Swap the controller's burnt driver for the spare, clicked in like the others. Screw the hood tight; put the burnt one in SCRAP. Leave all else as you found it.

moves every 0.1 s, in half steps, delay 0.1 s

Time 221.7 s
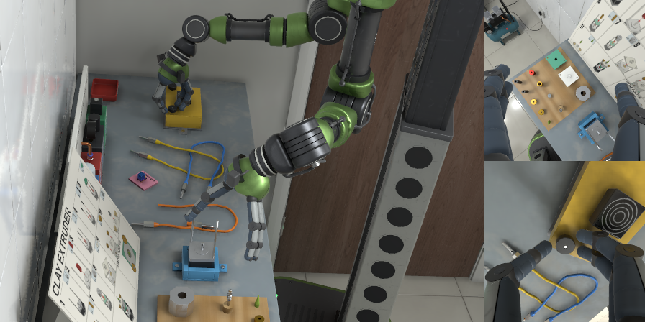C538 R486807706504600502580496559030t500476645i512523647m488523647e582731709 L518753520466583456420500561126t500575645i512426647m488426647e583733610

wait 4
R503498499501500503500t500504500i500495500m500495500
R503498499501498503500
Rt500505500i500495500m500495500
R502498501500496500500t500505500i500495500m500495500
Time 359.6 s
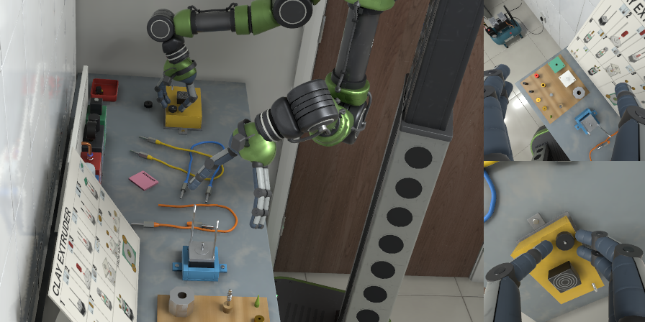C538 R486805706491600501401491513029t500476645i512522647m488523647e556721707 L518733520466583456420500561126t500575645i512426647m488426647e579734601

R503498504507338499500
R503498504509338500500
R504498504510338503500
R503496504512340504500
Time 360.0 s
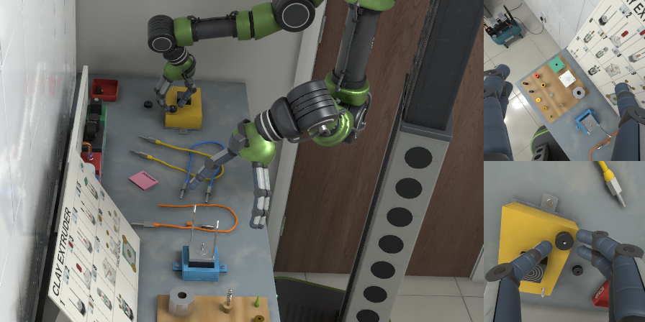C538 R486805706492600496433492426030t500476645i512523647m488523646e561724704 L518733520466583456420500561126t500575645i512426647m488426647e579734601

R503498504512340504500
R500498504512340504500
R499498502511338501500
R499498502511338496500
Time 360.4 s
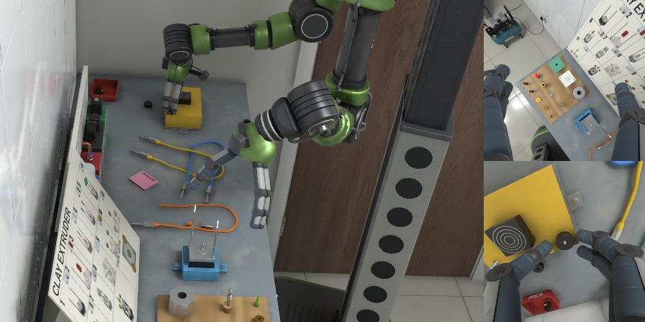C538 R486805706494600495501495400030t500476645i512523647m488523646e574729704 L518733520466583456420500561126t500575645i512426647m488426647e579734601

R500500500508340493500
R499504502506346492500
R499508502505364494500
R499510502504386497500
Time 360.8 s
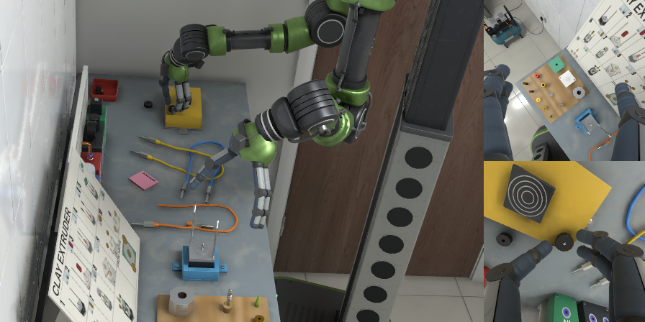C538 R486806706503600497581496442030t500476645i512523647m488523646e583731706 L518733520466583456420500561126t500575645i512426647m488426647e579734601

R499510502502422501500
hold
hold
hold
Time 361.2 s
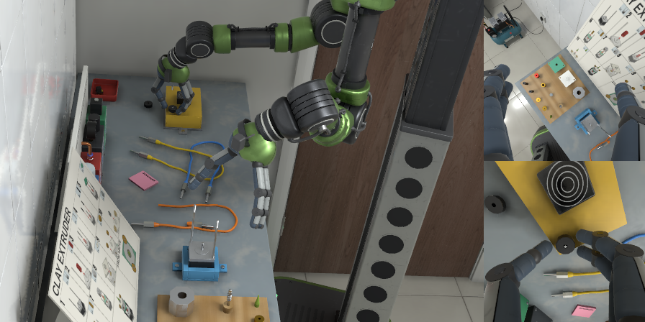C538 R485807706504600499596496471030t500476645i512523647m488523646e584732707 L518733520466583456420500561126t500575645i512426647m488426647e579734601

hold
hold
R504498502t500502500i500497500m500497500
R504498500500502500500t500504500i500495500m500495500
R504498502500506500500
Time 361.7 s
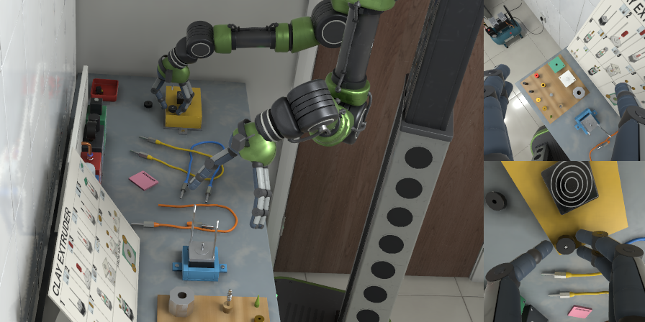C538 R486807706504600499596496472025t500478645i512520647m488520646e585732707 L518733520466583456420500561126t500575645i512426647m488426647e579734601

R502498501500514500500t500504500i500495500m500495500
R502498501500534500500t500504500i500495500m500495500
R502498501500558500500t500504500
R504498502500590500500t500507498i500494498m500494498
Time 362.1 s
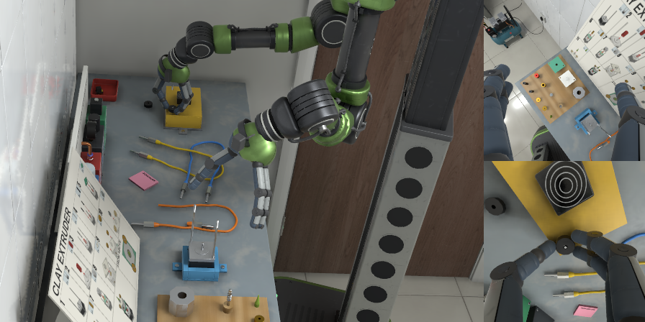C538 R486807706504600498589496454018t500481646i512516647m488516647e584732706 L518733520466583456420500561126t500575645i512426647m488426647e579734601

R503498504500618500500t500524488i500482492m500481492
R503498504502636501500t500538475i500471484m500470484
R503496504502646501500t500538475m500471484
R504496504504650502500i500471484m500469483
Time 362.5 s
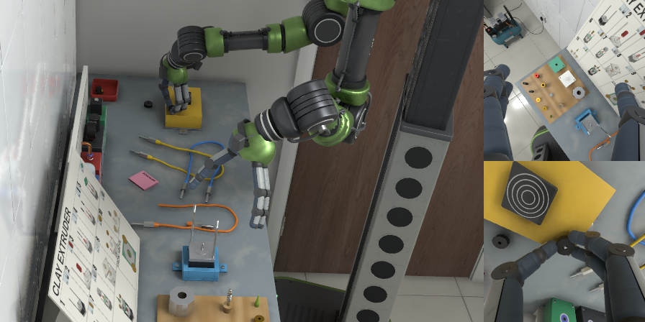C538 R486808707502600495538495408013t500484643i512513645m488515646e576730704 L518733520466583456420500561126t500575645i512426647m488426647e579734601

R505494503502650501500t500538473i500468482m500466481
R504494502503650499500t500539472i500467481m500465480
R504494502503650499500
R504494502503650499500
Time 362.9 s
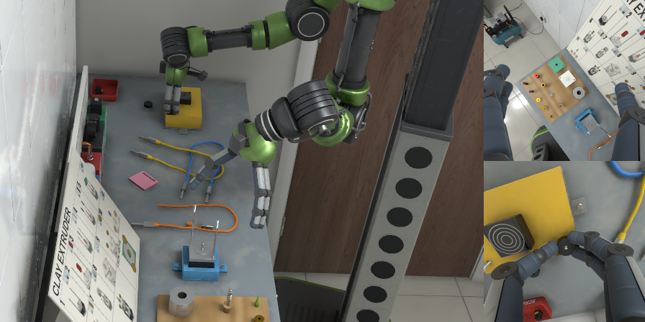C538 R486808706498600496460495408012t500485643i512513645m488515646e564725703 L518733520466583456420500561126t500575645i512426647m488426647e579734601

R504494500503650499500
R504494500501650498500
R504494500499650497500
R504494500499652497500
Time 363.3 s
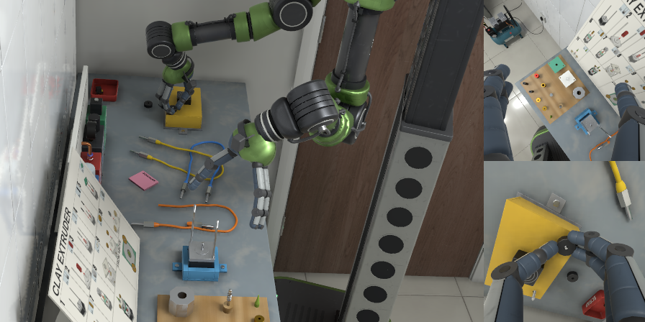C538 R487808706496600499407496464012t500485643i512513645m488515646e554720704 L518733520466583456420500561126t500575645i512426647m488426647e579734601

R504494500499652497500
R503494499498652499500
R502494501498650499500m500464479
R502494501498650499500
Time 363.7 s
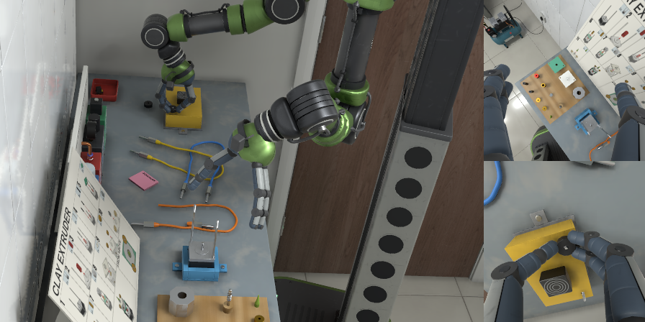C538 R486808706496600502405496532012t500485643i512513645m488515646e553719709 L518733520466583456420500561126t500575645i512426647m488426647e579734601

R502494501498652499500
R502494501497652501500
R502494501497652501500
R502494501496652503500
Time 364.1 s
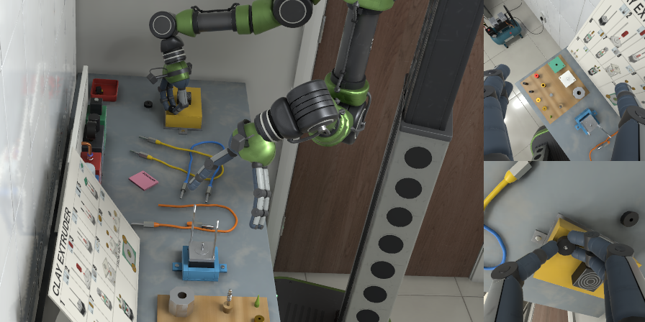C538 R486808705499600505466495594012t500485643i512513645m488515646e561724711 L518733520466583456420500561126t500575645i512426647m488426647e579734601

R504494502496650503500
R504494502496634503500
R504496502496610503500
R505496503496574503500
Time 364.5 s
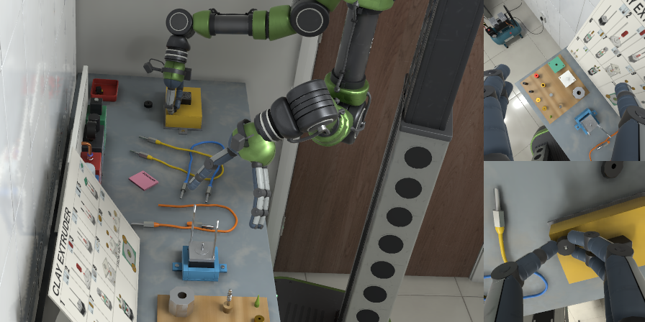C538 R485808706502600504527495596012t500484643i512512645m488515646e573729711 L518733520466583456420500561126t500575645i512426647m488426647e579734601

hold
hold
hold
hold
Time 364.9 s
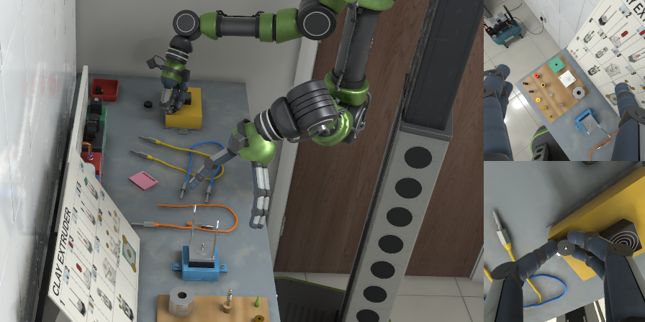C538 R485808706502600503542496590012t500484643i512512645m488515646e575729711 L518733520466583456420500561126t500575645i512426647m488426647e579734601

hold
R506496501499538502500
R505496503499566502500
R506496501499566502500
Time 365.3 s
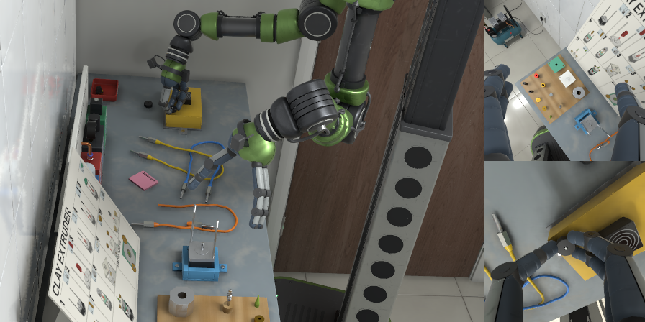C538 R485808706503600503554496584012t500484643i512512645m488515646e577730710 L518733520466583456420500561126t500575645i512426647m488426647e579734601

R506494501499546502500t500539473i500469482m500464478
hold
hold
hold
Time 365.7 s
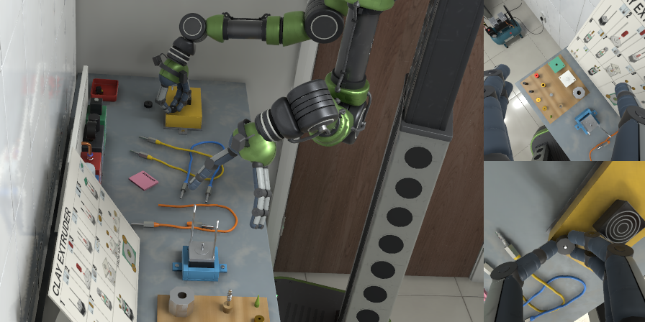C538 R486808706503600502568496573012t500484643i512513645m488513645e580731710 L518733520466583456420500561126t500575645i512426647m488426647e579734601

hold
Rt500532482i500475487m500473486
R504492502t500512495i500491496m500490496
R504490502t500499500i500501500m500501500
R504488502t500498500i500502500m500502500
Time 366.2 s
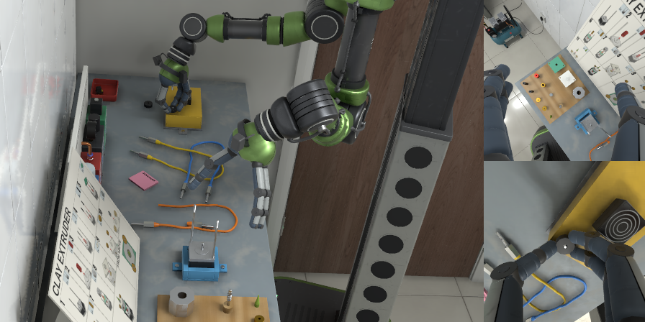C538 R486807706503600502569496573015t500482644i512514646m488514646e580731710 L518733520466583456420500561126t500575645i512426647m488426647e579734601

R502482501t500498500i500503500m500504500
R502476501t500498500i500503500m500504500
R499468502t500494500i500509500m500508500
R499464502501496503500t500494501m500507501
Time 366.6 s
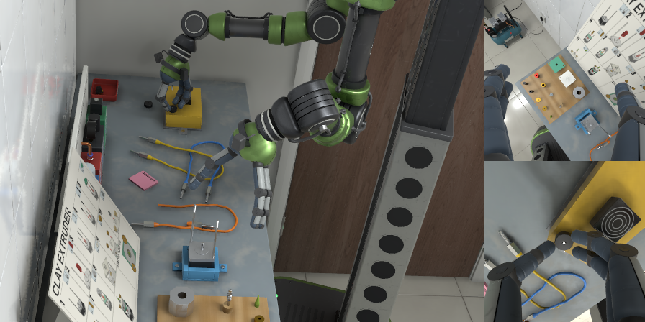C538 R486804706503600502569496572026t500477644i512520646m488520646e581731710 L518733520466583456420500561126t500575645i512426647m488426647e579734601

R496468509500470513500t500496501m500506501
R493478514503438526500
R489486521507404539500i500501500
R486490524515382546500
